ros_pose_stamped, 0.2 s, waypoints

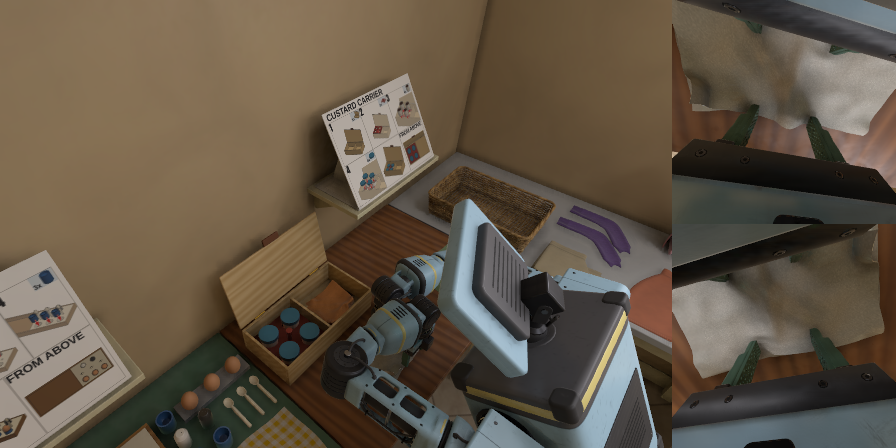R 485 -4 14, -6 0 -100, 0 100 0, 70. L 388 -12 14, 2 0 -100, 1 -100 0, 68. Base. Camera 82 678 1141, 51 -57 -65, -74 -67 0
right_pose: {position: {x: 0.4851, y: -0.0045, z: 0.0139}, orientation: {x: 0.002, y: -1.000, z: 0.000, w: 0.031}}
right_gripper: {position: 0.0703}
left_pose: {position: {x: 0.3883, y: -0.0124, z: 0.0137}, orientation: {x: -1.000, y: -0.003, z: -0.010, w: 0.002}}
left_gripper: {position: 0.0675}
base: {forward: 0.0000, left: 0.0000, turn_left: 0.000}

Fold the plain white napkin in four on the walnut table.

right_pose: {position: {x: 0.4844, y: -0.0051, z: 0.0099}, orientation: {x: 0.002, y: -0.999, z: 0.001, w: 0.032}}
right_gripper: {position: 0.0603}
left_pose: {position: {x: 0.3885, y: -0.0110, z: 0.0107}, orientation: {x: -1.000, y: -0.003, z: -0.008, w: 0.004}}
left_gripper: {position: 0.0578}
base: {forward: -0.0002, left: -0.0002, turn_left: 0.000}
